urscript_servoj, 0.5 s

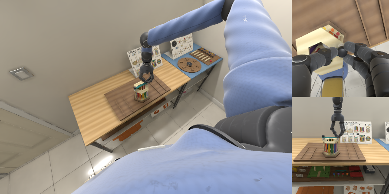R joints 102 40 -123 106 -63 1 -104, 733 -255 210, 1 0 -100, -22 -98 0, 11, tips 0 -17 175, 15 16 178, -15 17 178. Torso joints 863. Base. Head -20 55. Camera 126 -31 887, 53 -19 -82, -34 -94 0
servoj([1.7781, 0.6998, -2.1445, 1.8520, -1.1022, 0.0227, -1.8090])
rq_move(237)
set_thumb([0.000, -0.017, 0.175])
set_index([0.015, 0.016, 0.178])
set_middle([-0.015, 0.017, 0.178])
set_torso([0.863])
set_base([0.000, 0.000, 0.0000])
set_head([-0.3464, 0.9622])

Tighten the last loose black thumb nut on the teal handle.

servoj([1.7609, 0.7050, -2.1169, 1.8462, -1.1266, 0.0168, -1.5225])
rq_move(255)
set_thumb([0.000, -0.004, 0.170])
set_index([0.015, 0.005, 0.174])
set_middle([-0.015, 0.006, 0.173])
set_torso([0.861])
set_base([0.000, 0.000, -0.0002])
set_head([-0.3438, 0.9615])
